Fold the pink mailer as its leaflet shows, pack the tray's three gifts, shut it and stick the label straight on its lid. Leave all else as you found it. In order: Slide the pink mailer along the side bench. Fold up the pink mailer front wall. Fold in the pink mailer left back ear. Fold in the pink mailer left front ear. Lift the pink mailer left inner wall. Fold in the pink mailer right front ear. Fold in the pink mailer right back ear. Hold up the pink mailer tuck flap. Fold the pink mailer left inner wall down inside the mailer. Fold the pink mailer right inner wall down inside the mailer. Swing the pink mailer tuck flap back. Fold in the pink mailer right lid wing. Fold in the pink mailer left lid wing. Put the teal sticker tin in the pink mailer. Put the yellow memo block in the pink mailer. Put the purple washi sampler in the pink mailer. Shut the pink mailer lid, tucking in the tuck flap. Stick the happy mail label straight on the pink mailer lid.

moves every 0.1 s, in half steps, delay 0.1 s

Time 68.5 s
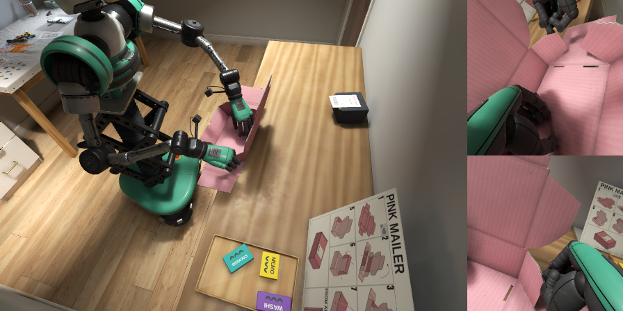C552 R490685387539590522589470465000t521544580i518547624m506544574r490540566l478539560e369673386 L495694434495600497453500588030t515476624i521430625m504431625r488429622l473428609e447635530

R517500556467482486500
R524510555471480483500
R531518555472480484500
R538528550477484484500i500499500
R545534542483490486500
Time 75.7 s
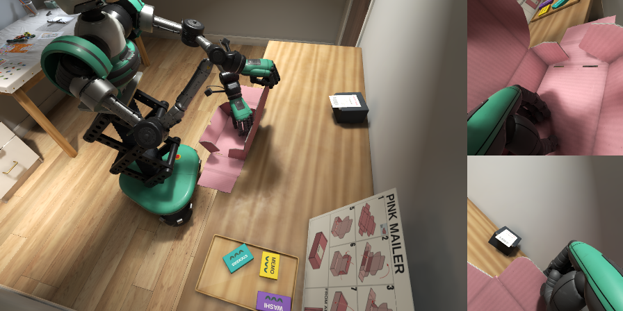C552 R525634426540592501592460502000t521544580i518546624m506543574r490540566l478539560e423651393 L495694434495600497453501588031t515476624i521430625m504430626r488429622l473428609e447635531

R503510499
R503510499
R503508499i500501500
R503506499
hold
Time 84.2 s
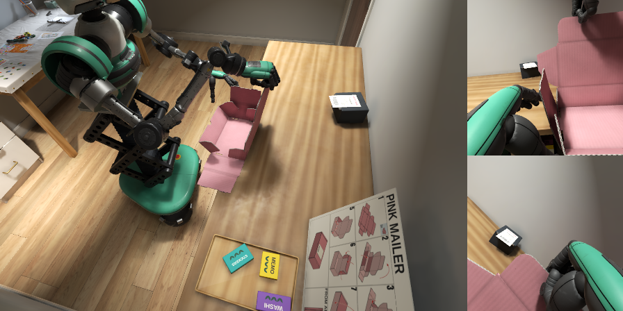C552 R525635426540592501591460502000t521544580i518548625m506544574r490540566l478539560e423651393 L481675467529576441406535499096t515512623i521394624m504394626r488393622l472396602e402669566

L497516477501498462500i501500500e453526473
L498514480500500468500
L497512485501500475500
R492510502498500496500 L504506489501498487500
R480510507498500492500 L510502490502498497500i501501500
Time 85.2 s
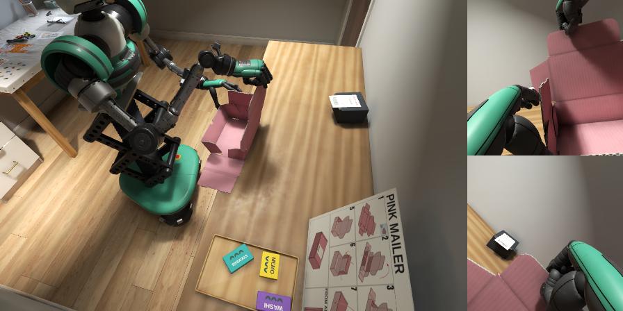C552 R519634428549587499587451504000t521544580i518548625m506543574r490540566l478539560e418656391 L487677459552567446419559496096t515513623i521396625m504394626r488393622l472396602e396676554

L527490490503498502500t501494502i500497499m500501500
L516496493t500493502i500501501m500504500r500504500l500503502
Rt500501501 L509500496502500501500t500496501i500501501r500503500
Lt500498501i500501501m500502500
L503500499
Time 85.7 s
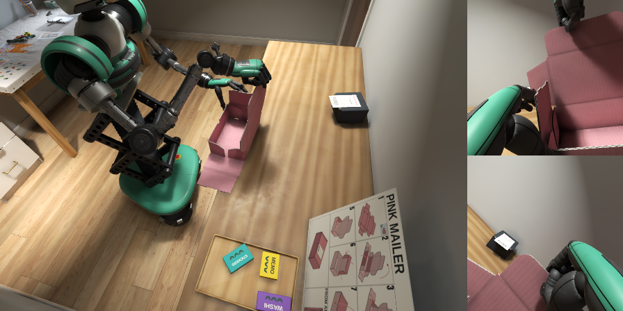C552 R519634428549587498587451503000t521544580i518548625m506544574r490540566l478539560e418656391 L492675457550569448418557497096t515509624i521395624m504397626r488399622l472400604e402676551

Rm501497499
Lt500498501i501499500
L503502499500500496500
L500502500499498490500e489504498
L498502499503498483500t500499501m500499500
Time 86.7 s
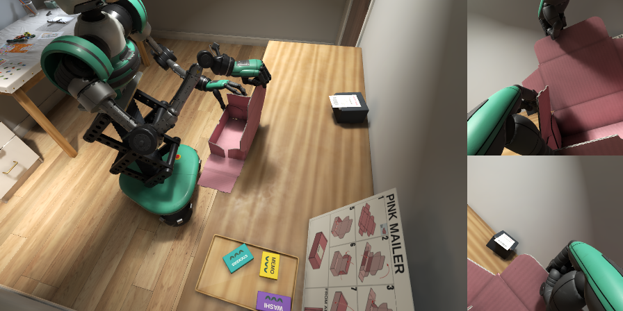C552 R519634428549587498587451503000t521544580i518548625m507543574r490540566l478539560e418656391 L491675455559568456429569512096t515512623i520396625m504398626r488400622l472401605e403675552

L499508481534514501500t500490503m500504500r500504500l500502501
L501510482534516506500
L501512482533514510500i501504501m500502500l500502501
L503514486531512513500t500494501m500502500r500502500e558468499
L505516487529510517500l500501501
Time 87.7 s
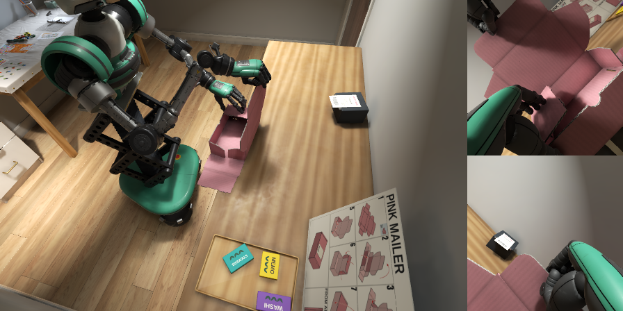C552 R519634428549587498587451503000t521544580i518548625m506543574r490540566l478539560e418656391 L490680450539591485424541551084t516502626i521402626m504405625r488406622l472405607e424664549

Lt499497500
Ll500501500
Lt500496500m500501500r500501500
R503510499 L502502501499500502500i500503501
R507494495501500505500 L502500501500502507500m500502500
R509474492502502513500 L502496504503506515500r500501500l500501501
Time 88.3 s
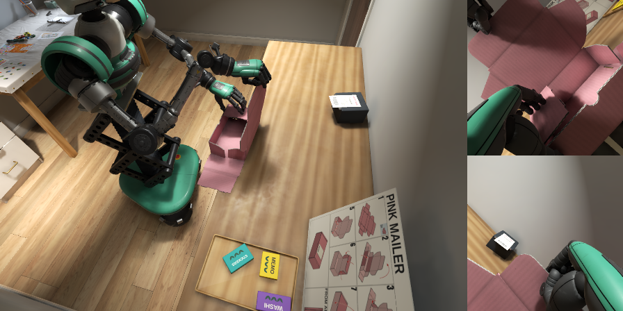C552 R519634428549587498587451503000t521544580i518548625m506543574r490540566l478539560e418656391 L490680450538592487424539552083t515501625i521401626m504405625r488407622l472406607e425663548

R499448486502498520500 L503492506508510526500
R479436484503494523500t500500499m500501500 L500490507511514534500i500503500
R447448479503486523500m500502501 L500488507512518535500t499499500i500502500m500501500r500499500l500499500
R420472479500482521500m500503501 L503488506516520532500t499505499i500498499m500498500r500494500l500495498
R413510478497476517500 L506486506518524529500t499504499i500498499
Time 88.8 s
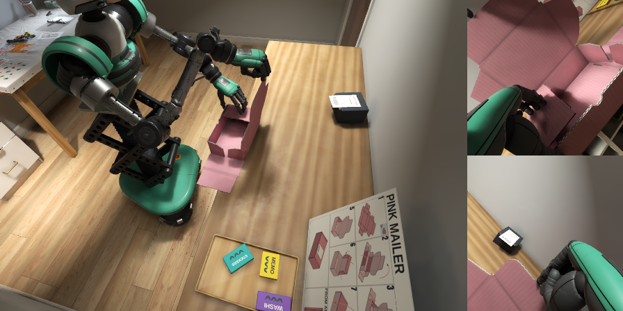C552 R515624425535594502594465506000t521545581i518548625m506542574r490540566l478539560e425647391 L489678451517598490423519561080t516500625i521404626m504404625r488408622l472407608e431657548

R427544479497474514500 L510486503520526525500t499504499i500499499m500501500r500497500l500497499
R444578477497472512500 L512492503519530520500t500498500
R455594479498472511500 L515494502516532516500t500491501i500503501m501504500r500504500l500502501
R460604482499474509500 L515498502508536509500t500481501i500509501m501507500
R464604486499476509500 L515500502502540504500t500478500i500512501m501507500r500505500l500504502
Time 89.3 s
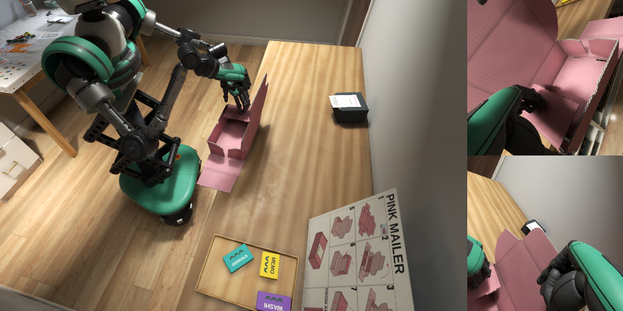C552 R498636420523597506593476527000t521545580i518548625m506544574r490540566l478539560e412655382 L491675453497600504438495579082t515501625i521403625m503404625r488404622l472403606e440648542

R475606495498480508500 L515504502498542499500t501473497i500515500m500509500
R486608504499482506500 L515504502497542498500t501479496i500514499m500510500r500504500l501504502
R494610510499486506500 L515506502494540499500t500515500i500497499m500500501
R496612511497488505500 L516508500493540500500t499517501i500499499m500503501r500508500l501506501
R503610511497490505500 L514508499488538500500t499521501i501491499m500497501r500503500l500501500
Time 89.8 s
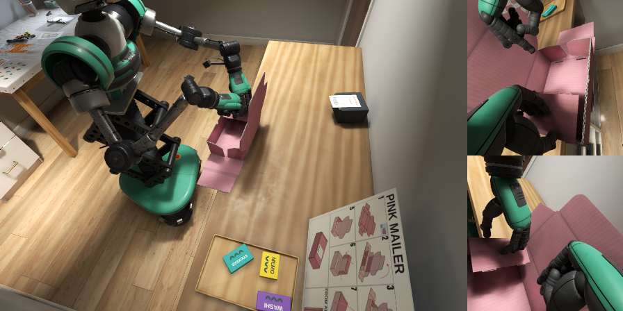C552 R492663419516598508588482543000t521545580i518548625m506544574r490540566l478539560e397664380 L495675453498600504469496595039t516473623i521420626m504416625r488410622l473410609e442645540

R510610510498490503500 L513508498487538499500t500505500i501500500m500499501r500504500l499500500
R515602511500492500500 L511510497484538500500t500503500i500499500m500496501r499500500l499500500
R515592511501494498500 L514510496484540500500t500499500i500503501m500498501r500502500l499497499
R508574507 L512508495484538500500i500502500l499498499
R503554502 L514508496484538500500t500498500i500502500m500500501l499495499
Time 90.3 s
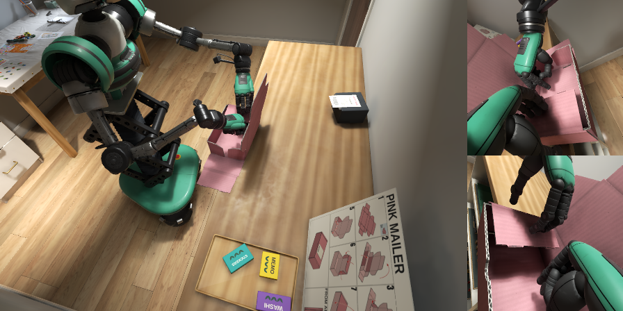C552 R494691422513599508585484550000t521545580i518548625m506544574r490540566l478539560e390669384 L498677452498600491506509599060t515491625i521415626m504417625r488415622l473416611e443644534

R502534501 L509508496487532499500t500497500m500501500r500501500l499499499
R500522500 L508506498491524499500t500492500i500503500m500502500l500499499
R498524499 L505504499496514500500t500499500i500501500m500499500l500500499
Ri499503501 Lm500499500
L503504499t500504500i500499500l499497498
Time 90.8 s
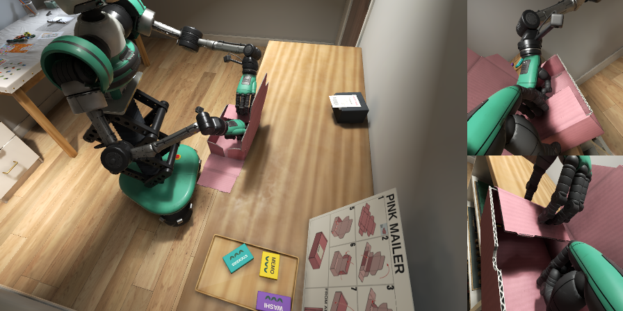C552 R495695423515598509585482550000t521544580i518546624m506544574r490540566l478539560e389670385 L500678451496598483526518595053t515486625i521418625m504418625r488416622l473418611e444641528

Ll499497498
Ri499504501 Ll499497498
L504506498t500500499r500501500
R499526497 L504512498502500501500t500499500
R499526497 L504520498504500500500t500498500i500501500m500500501r500503500l499496498
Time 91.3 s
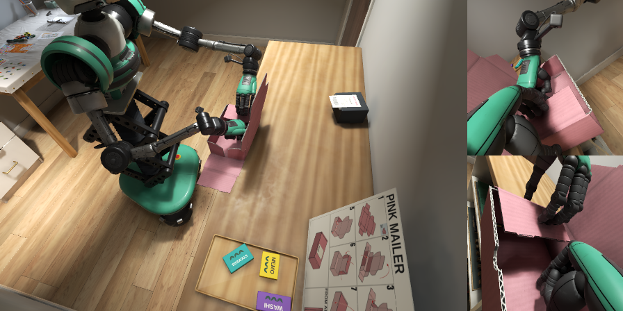C552 R495695423515598509585482550000t521544580i518545624m506544574r490540566l478539560e389670385 L500679451496598483526518595056t515489624i521417625m504417625r488417622l473418611e444642528

L504530498507500500500t500493500i500504500m500502500l499499498
Ri499505502 L503536499507502500500t501486499i500508500m500504500r500504500l499501498
L503538502507502500500t501477496i499513499m500507499
L505534503507500500500t501485497i500509499m500506499r500505500l500504499
R499528497497500505500i499506502 L507530504505500499500t500493499i500508499m500507500r500506500l500505500
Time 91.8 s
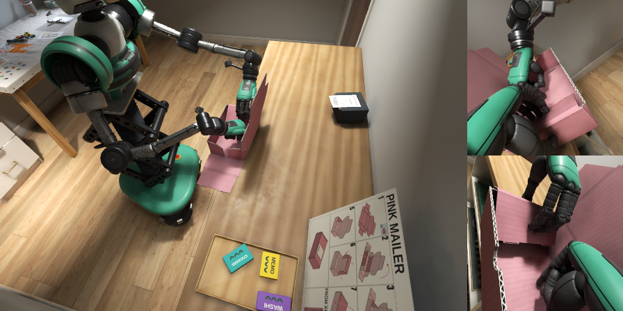C552 R495695423516598509585482550000t521544580i518546624m506544574r490540566l478539560e389670385 L500685452496599487527513595035t516474623i521425625m504423625r488421622l473419609e444642526

L506524501t500496500i500507499m500505500r500509500l500509500
Ri498507502 L506522501503500499500t500495499i500506499m500505500r500508500
Ri498508502 L506518501t500492499i500506500m500504500r500506500l500506500
L506514501503500499500t501491498i500506500m500504500r500503499l500504500
L504512500t501490498i500506500m500504500r500503499l500504500
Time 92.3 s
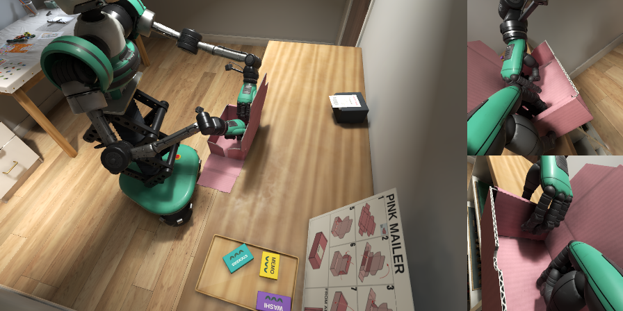C552 R495695423515598509585483550000t521544580i518546624m506544574r490540566l478539560e389670385 L501689453497599489527511596023t516469622i521432624m504430624r488431622l473429609e444642525

L505510499t501489497i500507498m500505499r500503499l500504500
L505510499502500501500t501488497i500508498m500505499l500504500
Ri498509503 L504510500t501487496i499508498m500505499
Ri498508502 L506512501t501485496i499508498
Ri498509503 L506514501502502501500t501484495i499509498m500505499
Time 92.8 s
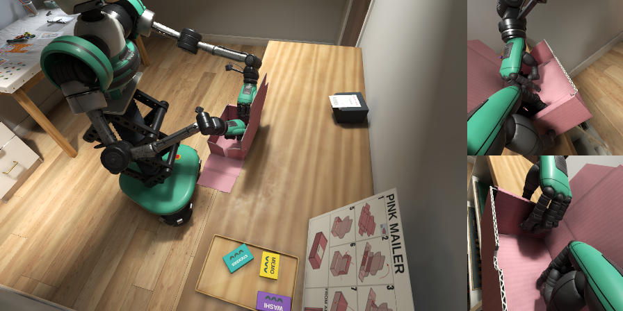C552 R495695423515598509585482550000t521544580i518546624m506544574r490540566l478539560e389670385 L501690453497599490528510595017t516467622i521435624m504434624r488433621l472435609e444642525

R499528497 Lt501483495i500510498m500505499r500502500l500502500
Ri498510503 L507516500503500499500t501482494i500511497m500506498
L506518501t502481493i500512496m501507498r500503499
R501528498 Lt502480492i499513496l501502500
Ri498509502 L508520502502500501500
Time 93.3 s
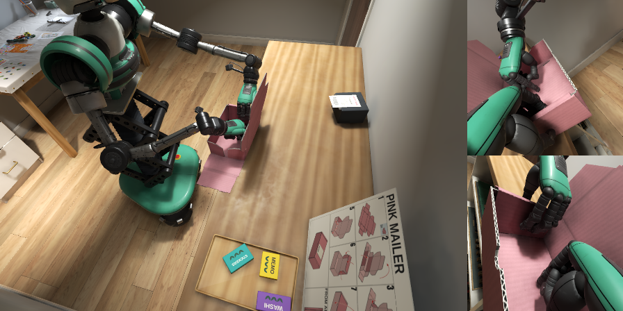C552 R494695423515598509585482550000t521544580i517548624m506544574r490540566l478539560e389670384 L501690453498600490529510595016t516466623i521435625m504434624r488434621l472435609e444642524

Lt502478491i499513496m500507498
L506518501
Ri498510503 L506516501t502477491i500515496m500508498l500502499
Ri498511503 L506512501t502476490i500515495m500508497
L506506501t502475489i499516495
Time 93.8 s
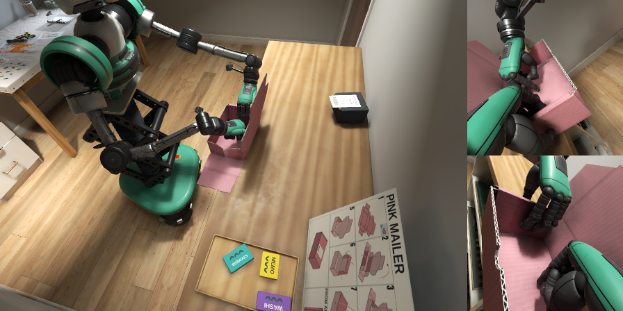C552 R494695423515598509585482550000t521544580i517547624m506544574r490540566l478539560e389670384 L501690453498600491530510595015t516465622i521436625m504435625r488434621l472436609e444642524

L506502501t502473488i499517495m500510497
L507496500
Ri498510502 L505494499t502473488i500516495r500502500
L505492496t502473487i499515494m501508497r500502500l500502500
Ri498511503 L504490493t502474488i499514495m501507498l500501500
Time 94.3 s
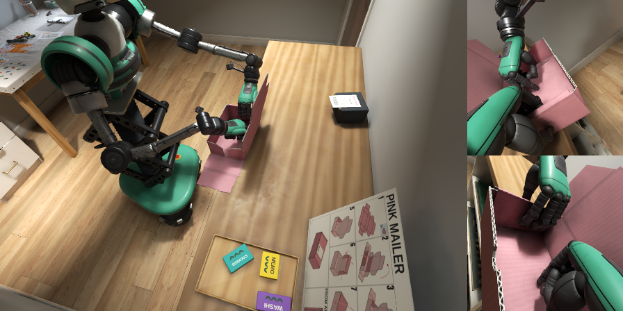C552 R495695423515598509585482550000t521544580i517547624m506544574r490540566l478539560e389670384 L501690454498600492529509595004t516460622i521442624m504440623r488436620l473437609e444642525

Ri497516504 Lm500508498r500502500
Lt502474487r500502500
Ri498511503 Lt502472486i499515494m500509497
Li499515494r500502500
Ri498509503
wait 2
R498526499 L503498495t503471486r500502499l500501500
R498522499i498509503 L503504495
R498520499 L503510495
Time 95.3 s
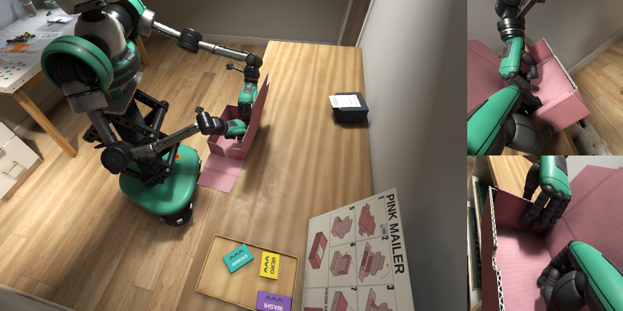C552 R495695423515598509585483550000t521544580i517548624m506544574r490540566l478539560e389670384 L501689454498600491529509595004t516461623i521443624m504442625r488440620l473438609e444641525

R499518497 L503518495
R501516498
Ri499506502 L503514495
Ri499505501 L503510495
Ri499504501 L503504495
